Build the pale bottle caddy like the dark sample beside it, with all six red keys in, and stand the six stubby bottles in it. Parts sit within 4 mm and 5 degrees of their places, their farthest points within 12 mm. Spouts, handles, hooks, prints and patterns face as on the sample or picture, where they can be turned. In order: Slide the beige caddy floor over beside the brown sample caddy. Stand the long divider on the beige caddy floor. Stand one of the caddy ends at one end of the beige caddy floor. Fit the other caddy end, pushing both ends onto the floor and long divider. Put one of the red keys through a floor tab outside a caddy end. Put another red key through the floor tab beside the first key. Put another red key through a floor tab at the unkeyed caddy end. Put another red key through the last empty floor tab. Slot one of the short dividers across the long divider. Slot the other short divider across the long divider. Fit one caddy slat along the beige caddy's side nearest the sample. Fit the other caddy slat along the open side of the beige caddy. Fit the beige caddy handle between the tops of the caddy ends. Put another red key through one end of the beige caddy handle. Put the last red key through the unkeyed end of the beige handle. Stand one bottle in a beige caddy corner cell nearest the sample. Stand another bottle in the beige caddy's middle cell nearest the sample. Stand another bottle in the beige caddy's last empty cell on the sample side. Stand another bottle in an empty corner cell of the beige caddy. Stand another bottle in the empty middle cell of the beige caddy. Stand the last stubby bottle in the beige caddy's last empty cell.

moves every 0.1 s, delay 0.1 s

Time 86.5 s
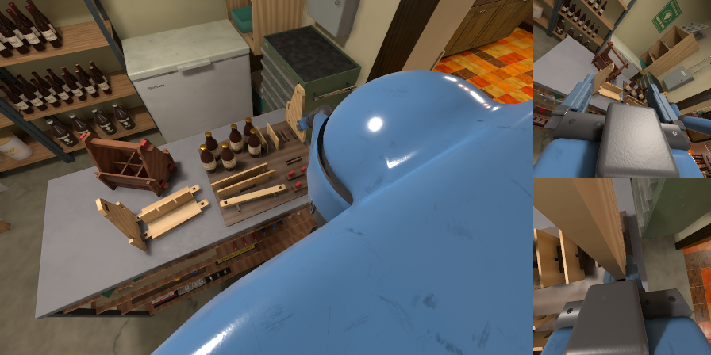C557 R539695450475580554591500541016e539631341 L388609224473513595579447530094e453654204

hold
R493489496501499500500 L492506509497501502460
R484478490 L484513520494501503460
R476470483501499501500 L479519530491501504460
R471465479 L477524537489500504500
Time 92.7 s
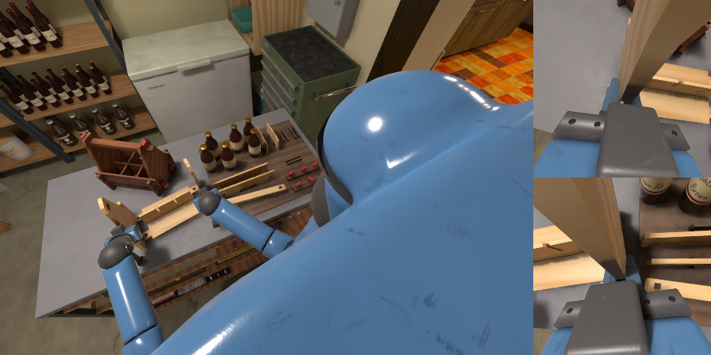C557 R435704357468580551583498556016e522653285 L372697322460571558583502556016e441651222

R486499491 L514500509
R487499491 L513500509
L511500507
R491499495
hold
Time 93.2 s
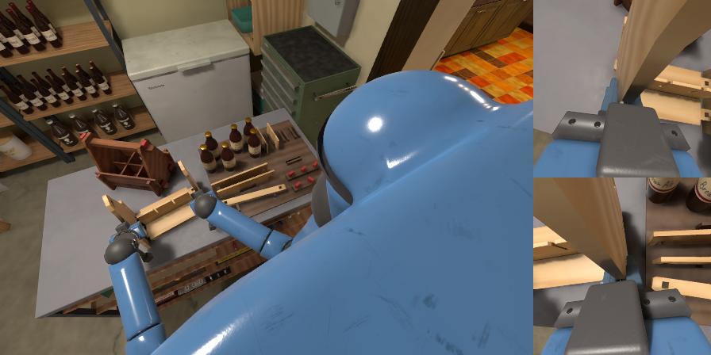C557 R432704355467580551583499556017e521653286 L375697324459571557582501558018e441651222

hold
hold
hold
hold
R492500496498500503500 L508500504503500496500
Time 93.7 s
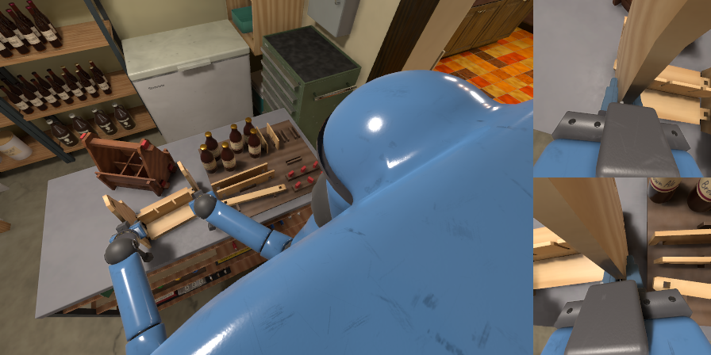C557 R432704354466580550583500556018e521653286 L375697324460571558582500557018e441651222

R491500495498504504500 L509500505503497496500
R490499494498504504500 L509500506503496496500
R491499494498501504500 L507500506503497495500
R493499495498493504500 L506500505503503495500
R495499496497487505500 L506500504503510494500
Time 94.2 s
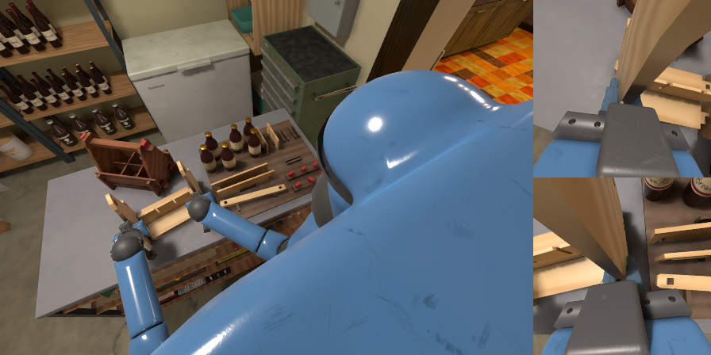C557 R431704354472580554587498549017e518653287 L376697324455570555579502562018e442651222

R497499498497483504500 L506500504503515494500
R498499498498482503500 L506500504503516496500
R496499497
R494499495498499503500 L506500503502501497500
R491500494498507503500 L507500505502493497500
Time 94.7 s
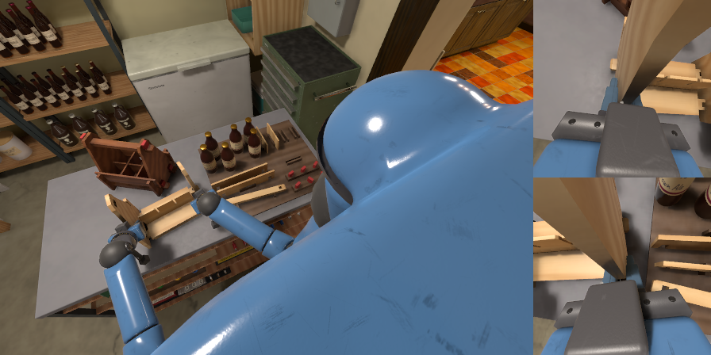C557 R431704354461580547577500563017e522653285 L376697324466571562587499549018e441651222

R489500494498512503500 L509500505502489496500
R490499495498511503500 L509500505503491496500
R491499496498505503500 L508500505503496495500
R495499496498494503500 L505500504502504495500
R497499497498488504500 L505500503502510495500
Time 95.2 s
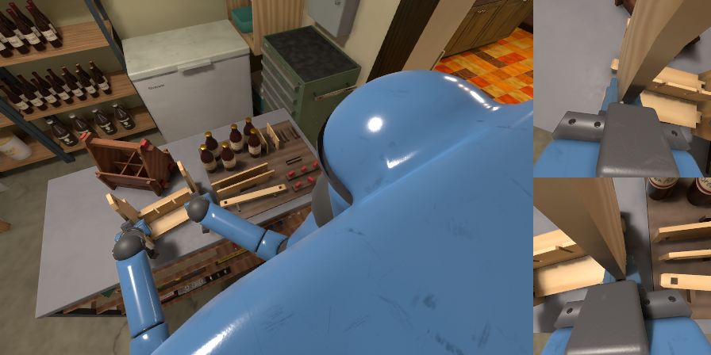C557 R429704353471580553587499549016e518653287 L378697325456570556579500562017e442651223

R499499499498485503500 L505500503502514495500
R499499500499486502500 L505500502502515497500
R497499498499491502500
R495499497499499502500 L505500502502501498500
R493499495499505502500 L506500504501494497500
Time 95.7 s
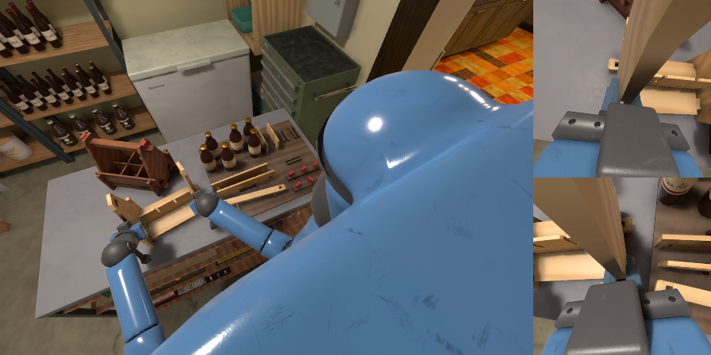C557 R430704354461580546577501563016e521653286 L378697325467571562587498548017e441651222

R492499495499510503500 L507500504502491497500
R492499497498508503500 L507500503502495497500
R493499497498501503500
R497499497498493503500 L503500503502504496500
R500499498499488502500 L502500502502509496500
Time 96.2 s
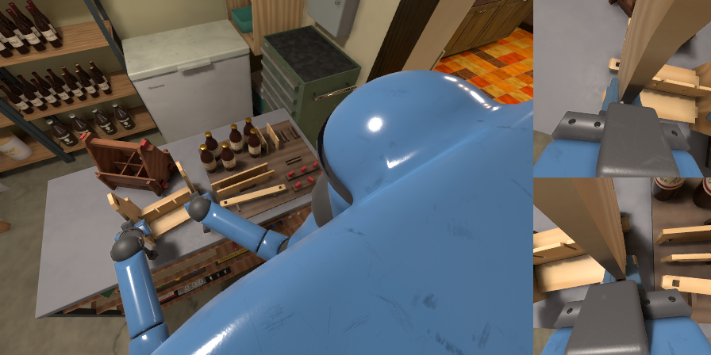C557 R428704353467579551585501553016e519653287 L379697326460571558582499558016e442651222

L503500502502508497500
L504500502501504498500
R496499498499500502500 L504500502501501498500
R495499498499502502500 L504500502501499498500
R496499498499502502500 L504500502502499498500
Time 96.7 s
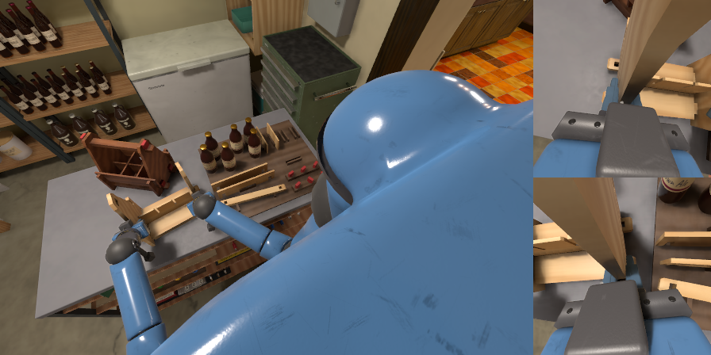C557 R429704353463580548580501560016e521653286 L378697326463571560585498553016e441651222

L504500502502500497500
hold
hold
R494499497498504503500 L505500503501497497500
R493499496498508503500 L506500503501493497500
R492499495498506503500 L506500504502492496500
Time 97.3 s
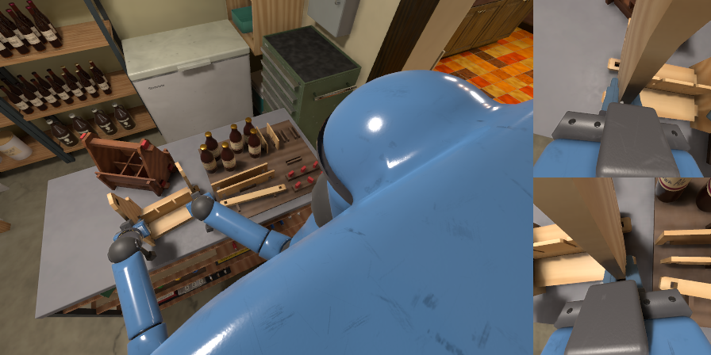C557 R429704353466579550583500556016e520653286 L378697326461571559583499556016e442651222

R494499495498501502500 L504500504502494496500
R496499496498496503500 L504500503502501496500
R498499497498489503500 L503500502502507496500
R499499498498485503500 L503500502502512497500
R500499499499486502500 L502500502502513498500
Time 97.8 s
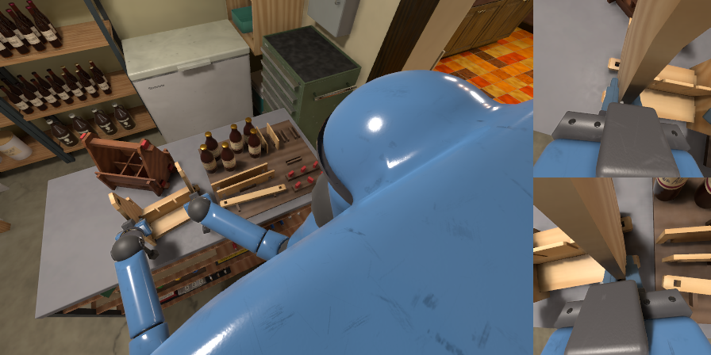C557 R428704352465579550583501556016e519653286 L379697326462571559583498556016e442651222

R498499498499492501500 L504500502
R495499496499497502500 L505500503502503498500
R492499494499503502500 L506500505502496498500
R490499494499508502500 L507500505502492498500
R492499495499505503500 L506500504502494497500
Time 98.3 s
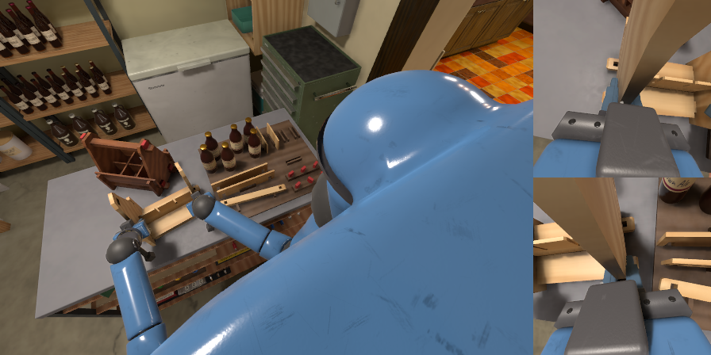C557 R428704352464580549581501559016e520653286 L379697326463571560584498554017e442651222

L505500504502498496500
R496499497497495504500 L504500503502503496500
R498499498497490503500 L504500502502507496500
R498499498498492503500 L504500502502507496500
hold
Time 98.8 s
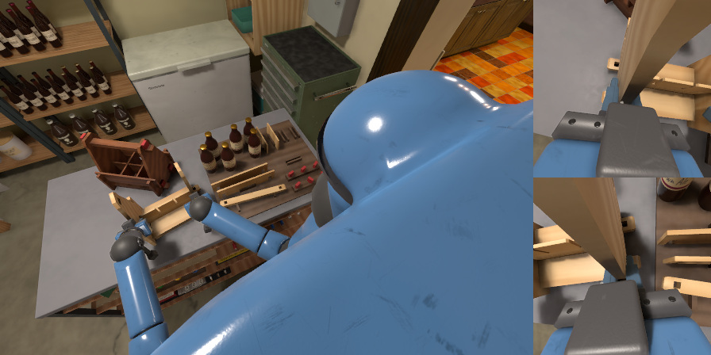C557 R428704352464580549582501558016e519653286 L380697326463571560584499555016e442651222

R495499496499497502500 L504500503502502498500
R495499496499499502500 L504500503502500498500
R495499496499499502500
L504500503502500497500
hold
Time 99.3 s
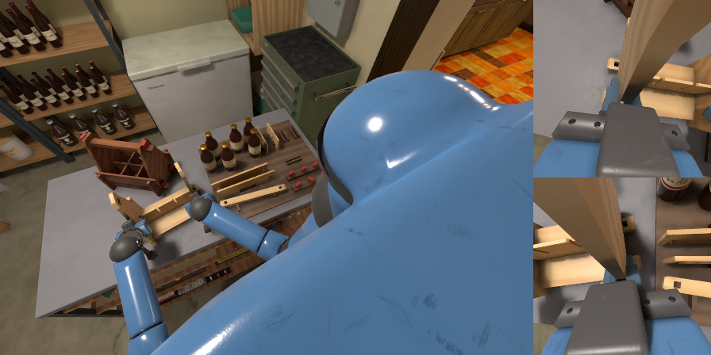C557 R428704352465579550582500557016e519653286 L380697326462571560584499555016e442651222

hold
R499499499499499501500 L502500502501500499500
R501500500500501500510 L500500500499499501510
L499500500
R501500500
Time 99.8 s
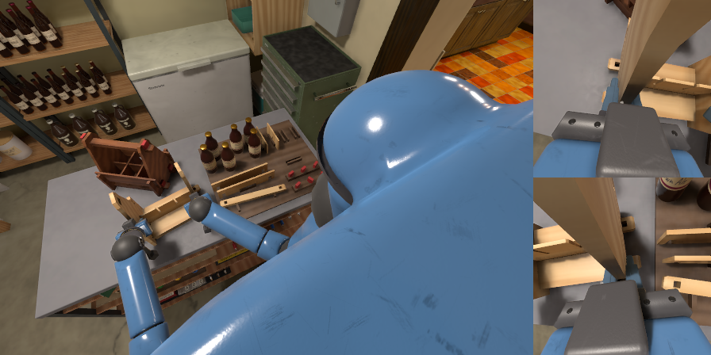C557 R428704352466579551583500556016e519653286 L380697326461571558583500556016e442651223

hold
hold
R500499500500500499500
R501498499 L501498498
R504489493 L506490492
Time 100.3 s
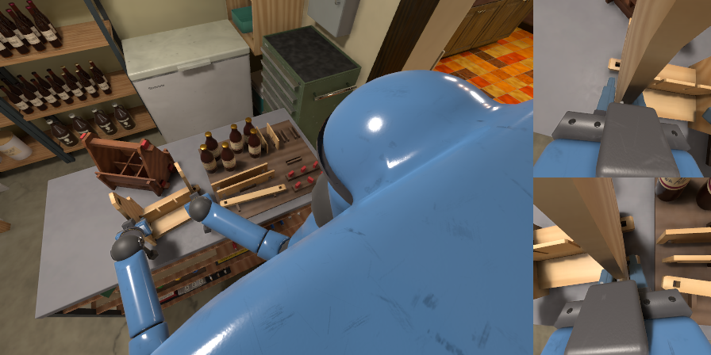C557 R428704352466580550583500556026e519653286 L379697326461571558583500556026e442651223

R509479486 L511481484
R513470480 L515472477
R516465478 L517467473
R516469483499501500500 L509466471501501500500
R515477492499502500521 L498467470502501500500
